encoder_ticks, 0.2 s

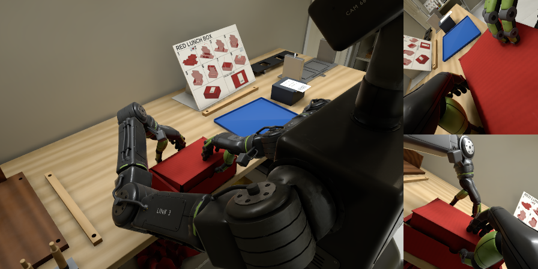R joints 50 31 -84 136 -7 -95 88, 398 -22 903, 38 19 -90, 92 3 40, 37, tips 16 22 124, 21 71 125, 4 77 126, -13 77 122, -27 72 109. L joints 58 11 -46 62 74 -81 -54, 554 17 856, 0 1 -100, -3 100 1, 80, tips 15 1 125, 21 -93 125, 4 -94 125, -12 -95 121, -27 -92 108. Torso joints 401. Base. Camera -85 441 1482, 61 -54 -58, -67 -74 -3
2617,2398,1094,3601,1973,971,3050,37,16,22,124,21,71,125,4,77,126,-13,77,122,-27,72,109,2710,2175,1523,2752,2892,1132,1429,80,15,1,125,21,-93,125,4,-94,125,-12,-95,121,-27,-92,108,401,0,0,2048

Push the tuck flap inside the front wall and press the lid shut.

2610,2398,1076,3608,1966,961,3062,43,15,16,125,21,77,126,4,78,126,-13,78,122,-27,80,109,2710,2175,1523,2752,2892,1132,1429,80,15,1,125,21,-94,125,4,-95,126,-12,-95,121,-28,-95,106,401,0,0,2048
